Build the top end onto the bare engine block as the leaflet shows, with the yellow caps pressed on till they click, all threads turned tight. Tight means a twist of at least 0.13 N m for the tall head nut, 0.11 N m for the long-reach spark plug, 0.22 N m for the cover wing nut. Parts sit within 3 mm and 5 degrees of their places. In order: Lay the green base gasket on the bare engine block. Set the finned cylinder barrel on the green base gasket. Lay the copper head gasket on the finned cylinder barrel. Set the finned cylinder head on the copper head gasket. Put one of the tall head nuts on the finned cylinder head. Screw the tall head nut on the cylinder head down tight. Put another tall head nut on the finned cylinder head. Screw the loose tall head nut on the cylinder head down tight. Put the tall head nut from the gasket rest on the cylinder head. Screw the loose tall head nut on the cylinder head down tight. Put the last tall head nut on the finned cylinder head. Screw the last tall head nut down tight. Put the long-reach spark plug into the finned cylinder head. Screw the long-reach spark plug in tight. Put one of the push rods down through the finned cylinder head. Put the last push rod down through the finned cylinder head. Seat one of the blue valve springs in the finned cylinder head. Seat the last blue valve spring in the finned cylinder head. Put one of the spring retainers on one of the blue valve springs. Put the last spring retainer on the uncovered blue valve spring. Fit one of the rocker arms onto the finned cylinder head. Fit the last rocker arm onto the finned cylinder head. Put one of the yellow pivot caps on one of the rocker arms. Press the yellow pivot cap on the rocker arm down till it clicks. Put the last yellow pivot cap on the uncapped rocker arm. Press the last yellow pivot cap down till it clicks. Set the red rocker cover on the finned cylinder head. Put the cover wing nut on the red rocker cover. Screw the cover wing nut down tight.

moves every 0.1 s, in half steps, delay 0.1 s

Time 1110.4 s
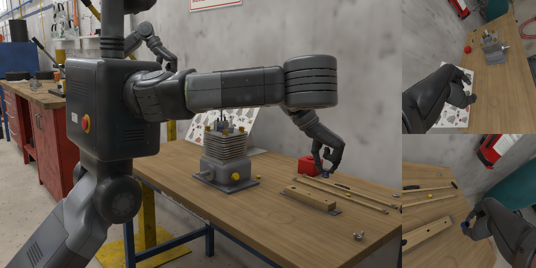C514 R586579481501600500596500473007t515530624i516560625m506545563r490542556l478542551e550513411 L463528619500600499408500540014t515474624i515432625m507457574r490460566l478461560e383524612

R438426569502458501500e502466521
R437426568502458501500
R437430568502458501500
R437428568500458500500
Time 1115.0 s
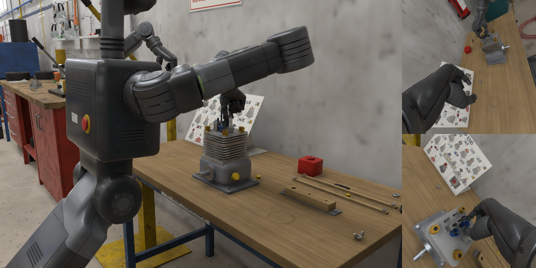C514 R524560549499600499547501588007t515531625i516560625m506546562r490543556l478542551e552499459 L463528619500600499408500540014t515474624i515432625m507457574r490460566l478461560e384525612

R500510497502500501500
hold
hold
hold
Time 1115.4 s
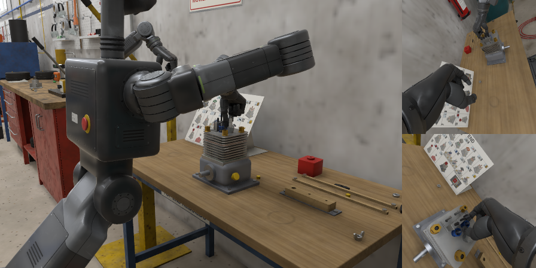C514 R524563549499600500547501588007t515531625i516560625m506546562r490543556l478542551e553501459 L463528619500600499408500540014t515474624i515432625m507457574r490460566l478461560e384525612

Rt500505499i500496499
Rt500501500i500499500
Rt500499500i500501500
Rt500498500i500501500
Rt500498500i500502500
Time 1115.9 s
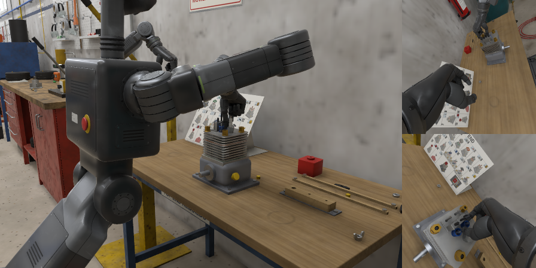C514 R524563549499600499547501588009t515529625i515561626m506546562r490543556l478542551e553501459 L463528619500600499408500539014t515474624i515432625m507457574r490460566l478461560e384525612

Rt500497500i499503500
Rm500500501
Rt501500500i500502500m500500502r500498504l500499504
Rt500501500m500499504r500499504l500499503
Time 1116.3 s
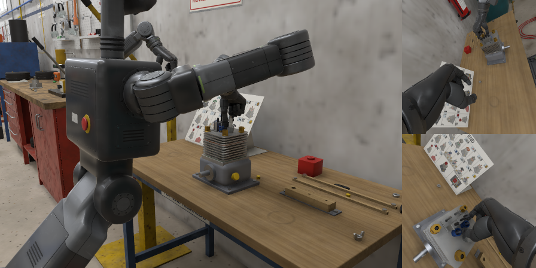C514 R524562549499600499547501588014t515526625i515565626m507545563r490542557l478541552e553501459 L463528619500600499408500540014t515474624i515432625m507457574r490460566l478461560e384525612

Rm500498508r500498507l501498506
Rm500499505
Rt500501499m500500502r500499505l501499504
Rm500500502r500500502
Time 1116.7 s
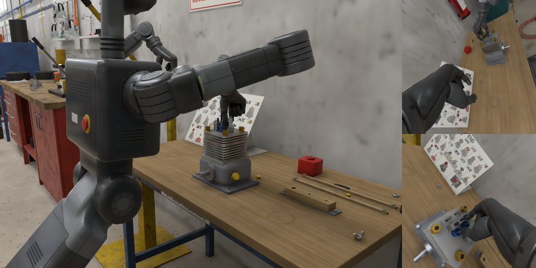C514 R524562549499600499547501588012t515527625i515565626m507544569r490540563l479539558e553501459 L463528619500600499408500540014t515474624i515432625m507457574r490460566l478461560e384525612

Rr500500502
Rl500500501
Rm500500502
Rm500500502 Lt499504501i499495501
Rm500500502 Lt499515502i499482502
Rm500500502 Lt500528501i500470500
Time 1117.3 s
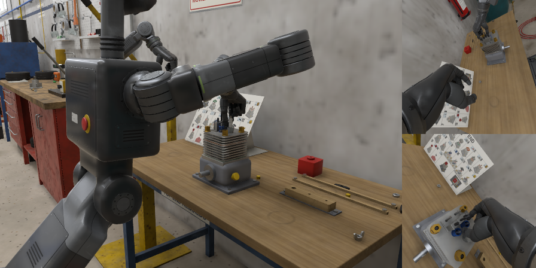C514 R524562549499600499547501588011t515528624i515565626m507543572r490540566l478539560e553501459 L463528619500600499408500540016t515475624i515431626m507457574r490460566l478461560e384525612

Lt501532498i501469497
Lt501524497
hold
hold
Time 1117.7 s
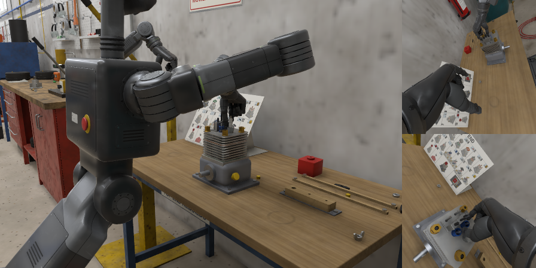C514 R524562549499600499547501588011t515528624i515565626m507543574r490540566l478539560e553501459 L463528619500600499408500540066t515508624i515397624m507456574r490460566l478461560e384525612

hold
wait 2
R500480497 L518528496500508500500t500499500i500504501
R500464497e492476497 L536558495500516500500t500494502i500513502
R500454497 L549576494500522500500t500489501i500517497
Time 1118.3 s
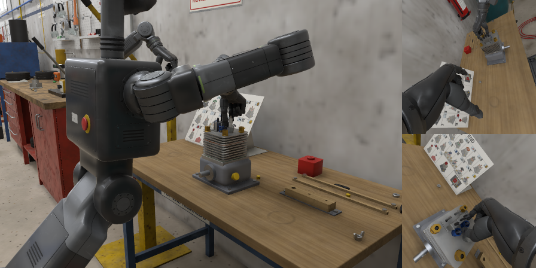C514 R524562549499600499547501588011t515528624i515565626m507543574r490540566l478539560e553500459 L464530619500600499409500541071t515512623i516396624m507456574r490460566l478461560e384525612

R500452497 L549572494501522498500t500486500i500514494
R503430492500504500500 L549574494501524498500t500489498i500511487
R510412483500506500500 L546572495501522498500t499491493i500511486
R526422455500508500500 L546572495500522500500t500489487i501511490
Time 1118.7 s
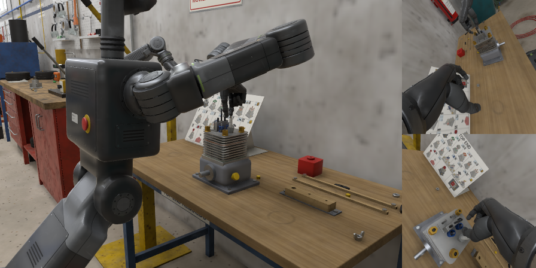C514 R524551549499600499548501588011t515528624i515565626m507543574r490540566l478539560e551495457 L474545618500600499416500555046t516497624i516416618m507456574r490460566l478461560e390530614

R546448425500508500500 L546572495502522501500t500489485i501510495
R558470406500510500500e503504395 L548574493502522501500t501489489i500502499
R560478403500510500500e497508393 L548572493501522498500t501489494i500503499
R558482406500508500500 L546572495501522498500t500497500i501506498m500500499r500500499l501500499
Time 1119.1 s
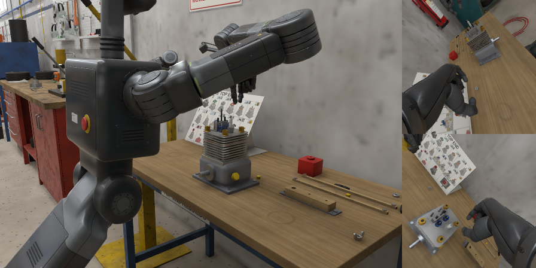C514 R532539536499600500553501585011t515528624i515565626m507543574r490540566l478539560e551492441 L484561618499600499426500567026t516484609i517428608m507456574r490460566l478461560e400537615

R558482406498508499500 L547574498501522498500t500500499i500502500m499500500r499500500l501500500
R561482406498510499500 L548572496500522500500t500499499r500500501
R561482406500510500500 L546572495500524500500t501497499i500498501m500500501r500500501
R559482407500508500500 L546572495501524498500t500499499i500502499e560522490
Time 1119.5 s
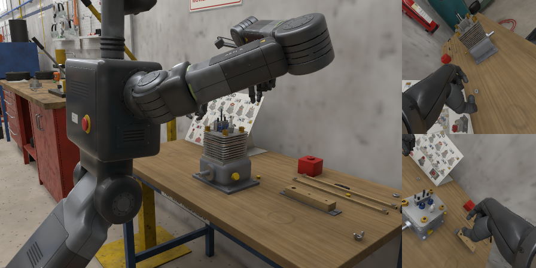C514 R544536517499600500559501581011t515528624i515565626m507543574r490540566l478539560e549497420 L494576617500600499438500578021t516480607i517430608m506457574r490460566l479461560e411543614

R559482404500508500500 L546574495503522500500t501493498i502509497m500500498r500500497l500500498
R558482406498510499500 L545572496503522500500t500499500i500499500m500500499r500500499l500500499
R558482406498510499500e466532432 L544572495501522498500i499497501m500500501
R559482407498510499500e465532436 L542574497501520498500m500500501r500500501l500500501
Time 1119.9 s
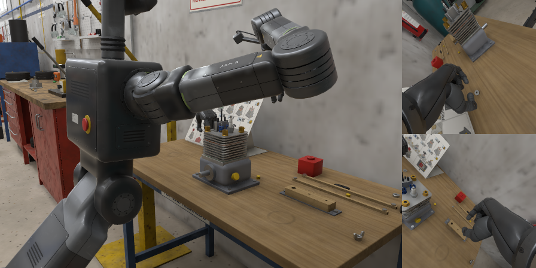C514 R558532496499600500565500576011t515528624i515565626m507543574r490540566l478539560e542507399 L505594616500600500453500588015t517475606i518433607m506457573r490460565l479461559e428549610

R557482410500508500500e465530444 L536570499501516498500m500500501r500500501
R552484417500508500500e471532456 L523564500500512500500
R545484426498508499500e478526469 L508550499
R534486441498506499500 L503528500
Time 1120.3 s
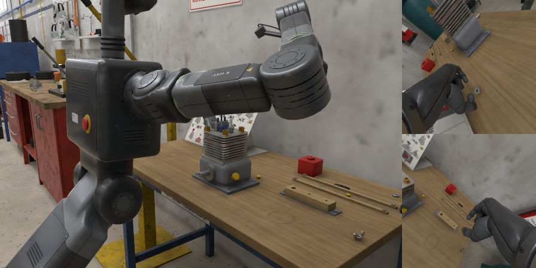C514 R569530480499600501568500573011t515528624i515565626m507543574r490540566l478539560e537512391 L511607616500600500462500593018t517476606i517430608m506457574r490460566l479461560e438552605

R524488458498504499500
R511494478
hold
L497498500
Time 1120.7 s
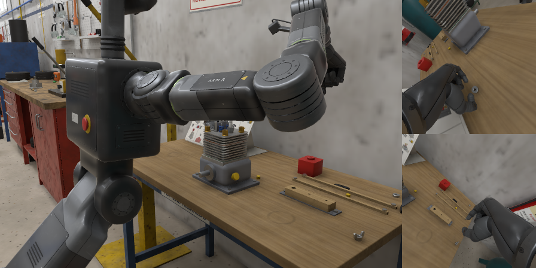C514 R575528470499600500571500571011t515528624i515565626m507543574r490540566l478539560e534515388 L511610616500600500463500593018t517476606i517430608m506457574r490460566l479461560e440553604

hold
hold
hold
hold
R496496502 L496498502
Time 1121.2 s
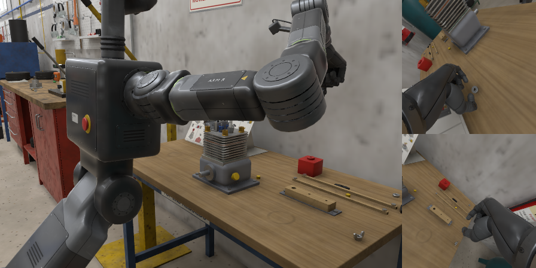C514 R575528470500600500571501571011t515528624i515565626m507543574r490540566l478539560e534515388 L511610616500600500463500593018t517476606i517430608m506457574r490460566l479461560e439553604

R495496504
L496496502
hold
R496498499
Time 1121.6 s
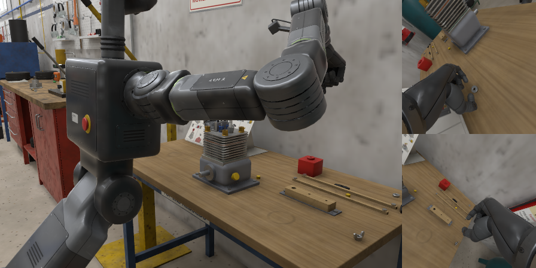C514 R575528471500600500571501571011t515528624i515565626m507543574r490540566l478539560e534515388 L511610616500600500463500593018t517476606i517430608m506457574r490460566l479461560e439553604

hold
hold
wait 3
L497516500
L496534499501502498500
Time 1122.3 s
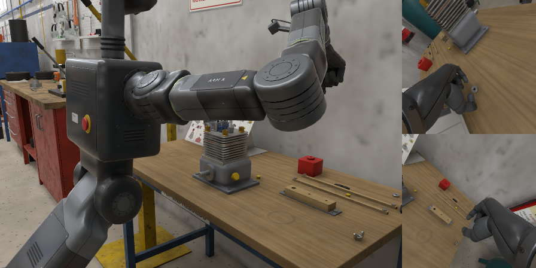C514 R575528471500600500571501571011t515528624i515565626m507543574r490540566l478539560e534515388 L511610616500600500463500593018t517476606i517430608m506457574r490460566l479461560e439553604

L496538499
L497528500
L497516500
hold
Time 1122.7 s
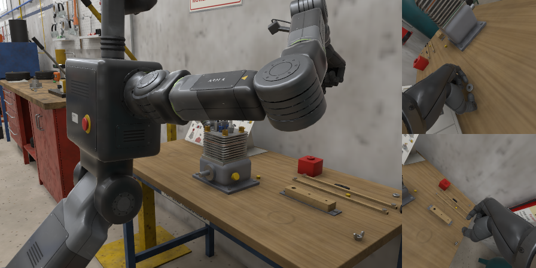C514 R575528471500600500571501571011t515528624i515565626m507543574r490540566l478539560e534515388 L511617616500600500463500593018t517476606i517430608m506457574r490460566l479461560e440556603

hold
Lt500497500i500502501
Lt501495500i501504501
hold
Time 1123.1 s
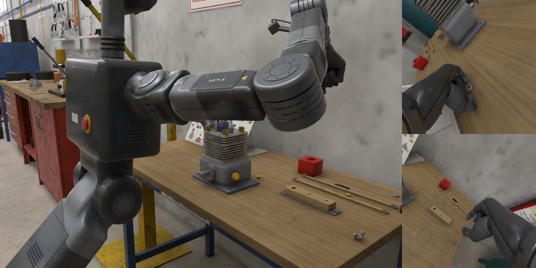C514 R575528471500600500571501571011t515528624i515565626m507543574r490540566l478539560e534515388 L511617616501600500463500593015t517474606i517432607m506457574r490460566l479461560e441556603

Li500505500
Lt500498500i500505500
hold
Lt500498500i500504501
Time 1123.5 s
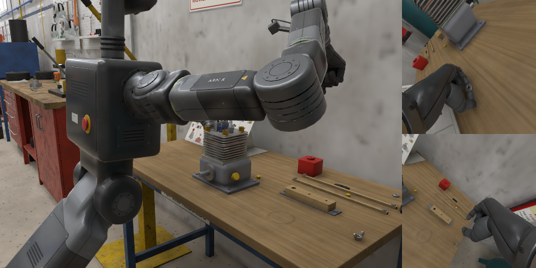C514 R575528471500600500571501571011t515528624i515565626m507543574r490540566l478539560e534515388 L511617616501600500463500593009t517471606i518436607m506457574r490460566l479461560e441556603

Lt500499500i500500501
Lt500499499i500501499m500500499r500500499l500500499
Lt500498498i500503498m500500497r500500497l501500497
hold
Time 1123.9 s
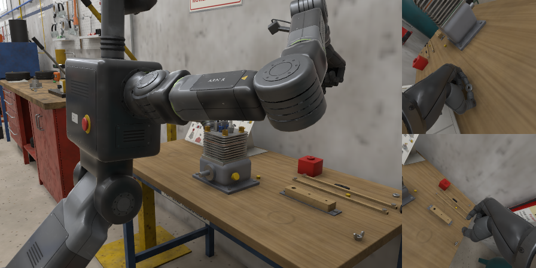C514 R575528471500600500571501571011t515528624i515565626m507543574r490540566l478539560e534515388 L511617616501600500463500593008t517470606i518437607m506457573r490460565l479461559e441556603

Lt500497499i500504499m500500497r500500497l501499497
Lm500500497r500500497l501500497
Lm500500497l500500498
Lm500500497r500500497l500500498
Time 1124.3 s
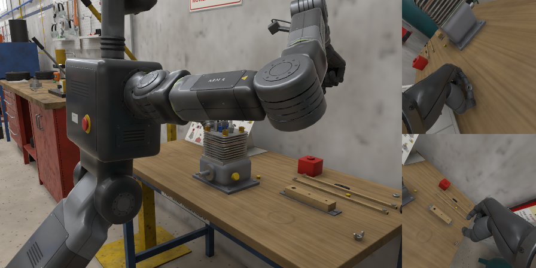C514 R575528471500600500571501571011t515528624i515565626m507543574r490540566l478539560e534515388 L511617616501600500463500593007t517469606i518438607m506457570r490460561l479461555e441556603

Lm500500497l500499498
L497498500
L497492500m500499497r500499499l500499499
L497484500
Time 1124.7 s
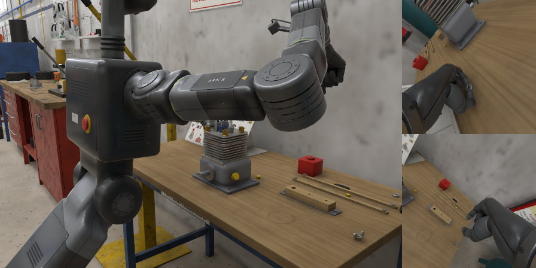C514 R575528471500600500571501571011t515528624i515565626m507543574r490540566l478539560e534515388 L511617616500600500463500593006t518469606i518438607m506456566r490460559l479460553e440556603

L499476502
L499474502i501504499r499499499l500499499
L497472500
L499454494500506500500
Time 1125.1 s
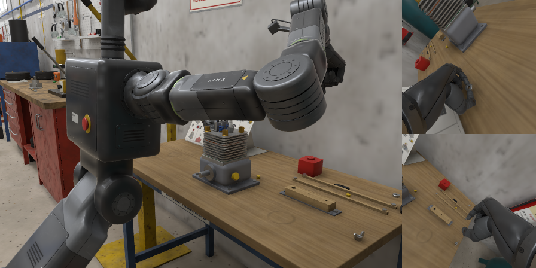C514 R575528471500600500571501571011t515528624i515565626m507543574r490540566l478539560e534515388 L511613616500600500464500593007t518469606i518438608m506456564r490459558l478459552e439555604

L500420483500516500500
L503392470500528500500e506456515
L502386461500536500500
L501386458499540502500
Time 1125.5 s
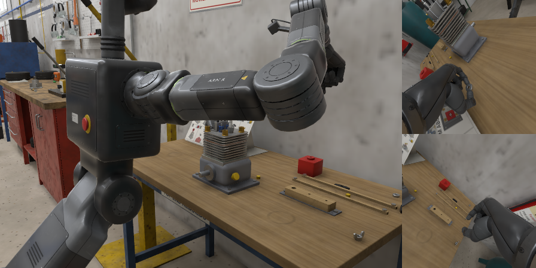C514 R574528471500600500571501571011t515528624i515565626m507543574r490540566l478539560e534515388 L511597612501600501476499597007t518469606i518438608m506456564r490458558l478459552e439550606

L502386454499542502500
L502388454500542500500e534442498
L503388452498544499500e531424498
L501388456499544502500e535408494
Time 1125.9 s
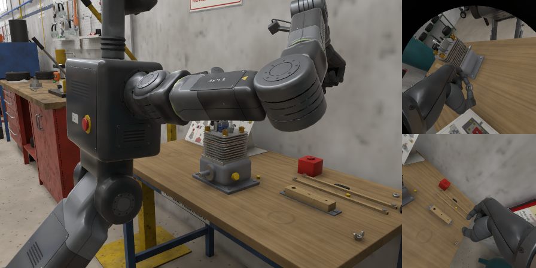C514 R575528471500600500571501571011t515528624i515565626m507543574r490540566l478539560e534515388 L512574603501600501506499600007t518469606i518438608m506456564r490458558l478459552e444540606

L501388456499544502500e535408486
L502388451500544500500e533400480
L502392447498544499500e532380471
L502400437500546500500e528368459
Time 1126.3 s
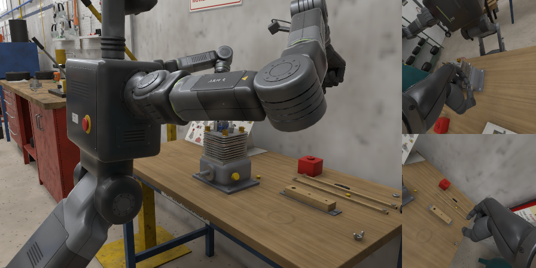C514 R575528471500600500571501571011t515528624i515565626m507543574r490540566l478539560e534515388 L513552593501600500536499593007t518469606i518438608m506456564r490458558l478459552e451521604

L503416422500546500500e532380447
L503438405499548502500e533412442
L506462392499548502500e539446444
L508484386499548502500e540470447
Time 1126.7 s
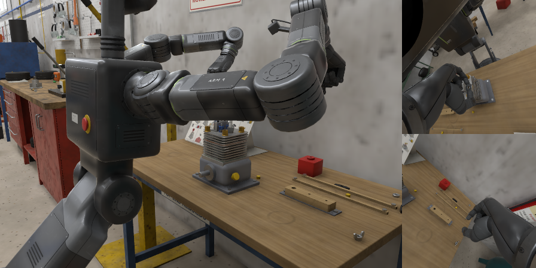C514 R575528471499600500571501571011t515528624i515565626m507543574r490540566l478539560e534515388 L514537576501600500565500576007t518469606i518438608m506456564r490458558l478459552e457497595

L507502383498546499500e544486451
L505524389498546499500e548502453
L504550401500546500500e548518456
L503572422500544500500e546530462
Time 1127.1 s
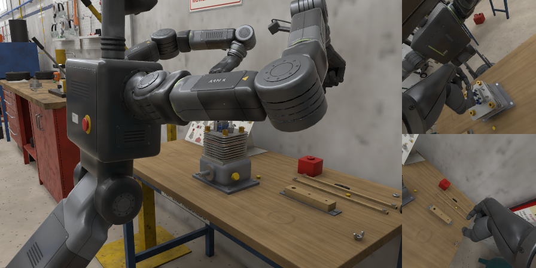C514 R575528471500600500571501571011t515528624i515565626m507543574r490540566l478539560e534515388 L516539553501600500586500550007t518469606i518438608m506456564r490458558l478459552e465493585

L501584448498538499500t500499500i500505498r500499500e536538475
L500580470497526500500e528538483
L498562489498512499500
L497540498500504500500
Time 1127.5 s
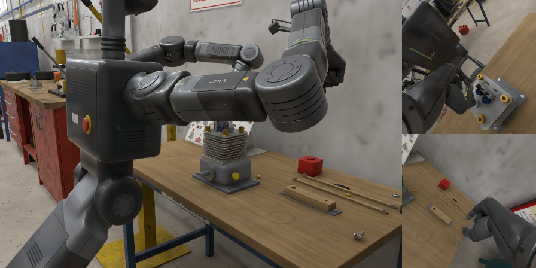C514 R575528471500600500571501571011t515528624i515565626m507543574r490540566l478539560e534515388 L517555543500600499596500529007t518469607i518438608m506456564r490458558l478459552e473500579

L497516500
hold
L497498500
hold
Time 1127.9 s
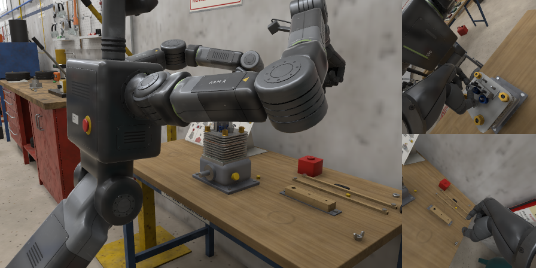C514 R575528471500600500571500571011t515528624i515565626m507543574r490540566l478539560e535515388 L517559543500600499596500528007t518469607i518438608m506456564r490458558l478459552e474503579

hold
hold
hold
L496498502
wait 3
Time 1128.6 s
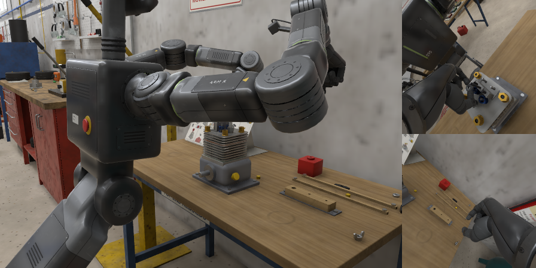C514 R575528471500600500571501571011t515528624i515565626m507543574r490540566l478539560e535515388 L517559543500600499596500528007t518469607i518438608m506456564r490458558l478459552e474503579

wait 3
L500500497501500498500
L499502494
L498506496501500498500
L497510498
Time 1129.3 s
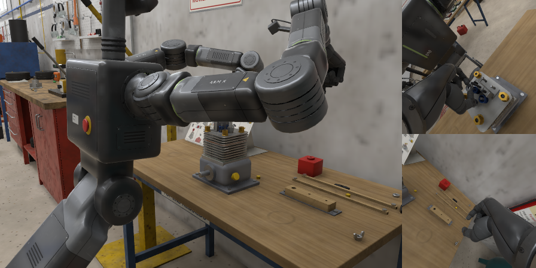C514 R575528471500600500571501571011t515528624i515565626m507543574r490540566l478539560e535515388 L517560543500600500596500528007t518469607i518438608m506456564r490458558l478459552e474503579

L497512500
L497510500
L497508500
L497506500
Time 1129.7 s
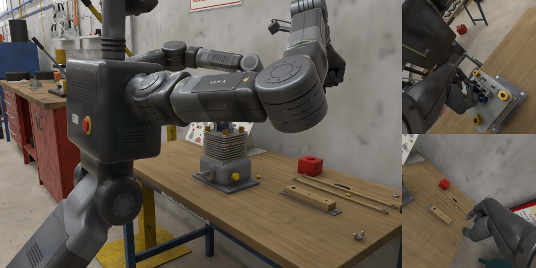C514 R575528471500600500571501571011t515528624i515565626m507543574r490540566l478539560e535515388 L517562542501600500596499528007t518469607i518438608m506456564r490458558l478459552e474504579

L497508500
L497508500
hold
hold
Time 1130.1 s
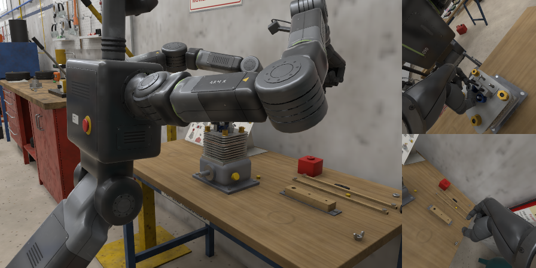C514 R575528471500600500571501571011t515528624i515565626m507543574r490540566l478539560e535515388 L517564542501600500596499528007t518469607i518439608m506456564r490458558l478459552e475505579

hold
hold
Li501503499
Lt500499500i500501500
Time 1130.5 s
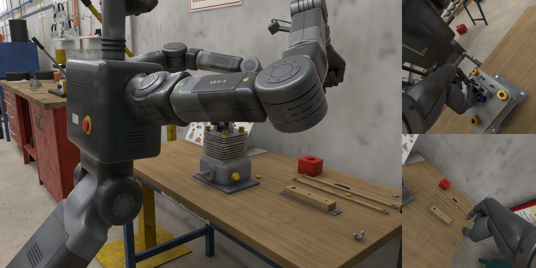C514 R575528471500600500571501571011t515528624i515565626m507543574r490540566l478539560e535515388 L517564542501600500596499528007t518469607i518439608m506456564r490458558l478459552e475506579

Lt500501500i500499500
Lt500502500i500499500
Lt500502500i500498500
Lt500503500i500497500
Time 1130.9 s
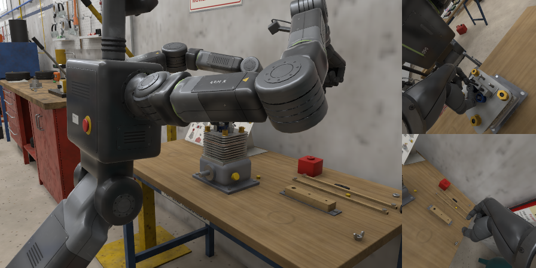C514 R575528471500600500571501571011t515528624i515565626m507543574r490540566l478539560e535515388 L517564542501600500596499528009t518470607i518438608m506456564r490458558l478459552e475506579

Li499496500m500501504r500500502l500502502
Lm500500506r500500504l500501503
Lm500500506r500502506l500500504
Lm500500505l501500503
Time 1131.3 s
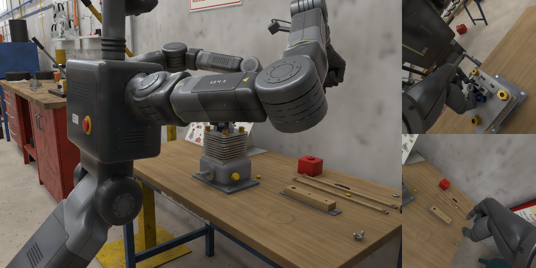C514 R575528471500600500571501571011t515528624i515565626m507543574r490540566l478539560e535515388 L517564542501600500596499528013t518473607i517434608m506456568r490458560l478460554e475506579

Lt499499499m500501504r500502503l500500502
Lr500500502l500500502
Lr500500502l500500502
hold
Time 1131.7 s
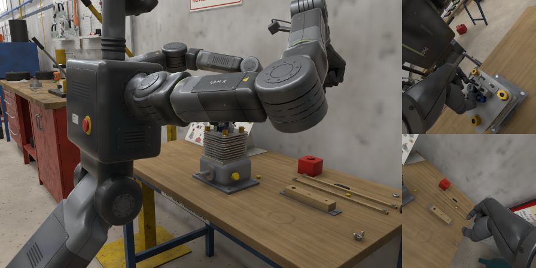C514 R575528471500600500571501571011t515528624i515565626m507543574r490540566l478539560e535515388 L517564542501600500596499528013t517473606i517433608m506457574r490460565l478460558e475506579

L497492500
L497482500l501501501e499486494
L497454500500492500500e495474496
L497420500501476498500e486456499
L495400504500458500500e476452509
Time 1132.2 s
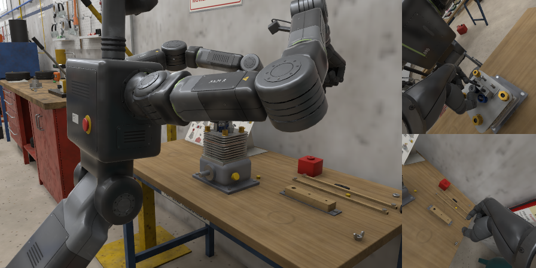C514 R575528471500600500571500571011t515528624i515565626m507543574r490540566l478539560e534515388 L517560542501600500595499530012t517472606i517433608m506457574r490460566l479461559e474503579

L491400508500446500500e467452518
L483414520500440500500e453458532
L474434535500436500500e437464548
L462452551500436500500e422472561
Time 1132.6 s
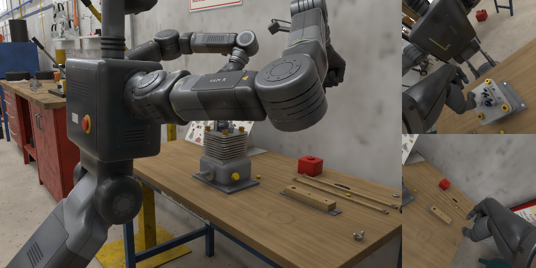C514 R575528471499600500571501571011t515528624i515565626m507543574r490540566l478539560e534515388 L516541544501600501579499561012t517472606i517433608m506457574r490460566l479461559e467493583

L451468566498436499500
L444480575498438499500e398508579
L441488583499436502500e392512571
L439490584499436502500e386522565
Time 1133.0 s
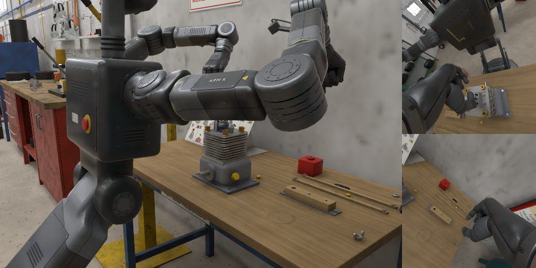C514 R574528471500600500571501571011t515528624i515565626m507543574r490540566l478539560e534515388 L507534556501600501545499589012t517472606i517433608m506457574r490460566l479461559e448490597

L438490586500436500500e382528557
L439490584500436500500e382526544
L439488584500438500500e384514528
L438488583500436500500e382510517
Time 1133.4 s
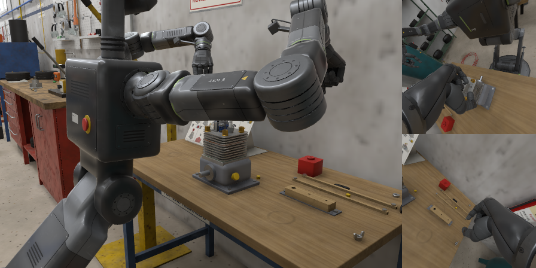C514 R575528471499600500571501571011t515528624i515565626m507543574r490540566l478539560e534515388 L495532574500600500501500600012t517472606i517433608m506457574r490460566l479461559e425495609

L437490585500436500500
L438492586500436500500
L439490584500438500500
L441490583500438500500e409524492
